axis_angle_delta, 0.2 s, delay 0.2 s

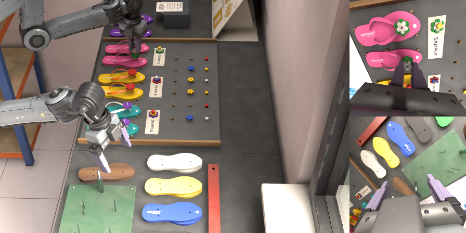R 545 -89 1005, 24 8 -97, 1 -100 -8, 94. L 215 497 886, 0 0 -100, 99 17 0, 20. Base. Camera 1195 -847 2080, -37 62 -69, 87 50 -1

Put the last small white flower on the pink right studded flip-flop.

left position: 0.0 0.0 -0.5; gripper: 1.6
base: 0.0 0.0 0.0
